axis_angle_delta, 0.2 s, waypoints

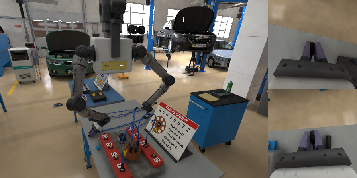R 138 -231 29, 14 -74 -65, -98 -19 0, 16. L 74 417 41, -9 57 -81, 99 17 0, 17. Base. Camera 1182 -300 849, -85 37 -37, 38 92 4

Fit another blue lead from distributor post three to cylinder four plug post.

right position: 0.2 -0.9 -0.1; rotation: -0.60 -0.04 -0.80 1.2; gripper: 0.0
left position: -0.1 0.4 0.0; rotation: 0.99 0.13 0.07 0.5; gripper: 0.0
base: 0.0 0.0 0.0
